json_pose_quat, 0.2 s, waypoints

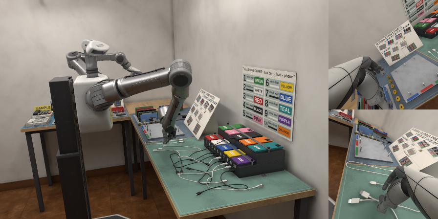R 437 -45 48, -13 7 -99, 61 79 -3, 6, tips 17 35 122, 18 67 124, 7 47 80, -11 43 72. L 356 449 333, 0 0 -100, -100 0 0, 104, tips 9 10 133, 25 -112 135, 6 -113 135, -11 -113 131. Base. Camera 86 -1536 633, 22 95 -24, 97 -24 -5
{"right": {"position": [0.437, -0.045, 0.048], "rotation": [0.073, -0.321, -0.944, -0.010], "gripper": 0.006, "thumb": [0.017, 0.035, 0.122], "index": [0.018, 0.067, 0.124], "middle": [0.007, 0.047, 0.080], "ring": [-0.011, 0.043, 0.072]}, "left": {"position": [0.356, 0.449, 0.333], "rotation": [0.001, 0.707, -0.707, -0.001], "gripper": 0.104, "thumb": [0.009, 0.010, 0.133], "index": [0.025, -0.112, 0.135], "middle": [0.006, -0.113, 0.135], "ring": [-0.011, -0.113, 0.131]}, "base": [0.000, 0.000, 0.000]}

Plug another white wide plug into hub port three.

{"right": {"position": [0.430, -0.042, 0.043], "rotation": [0.075, -0.319, -0.945, -0.003], "gripper": 0.012, "thumb": [0.016, 0.031, 0.122], "index": [0.018, 0.070, 0.123], "middle": [0.006, 0.047, 0.080], "ring": [-0.011, 0.043, 0.071]}}
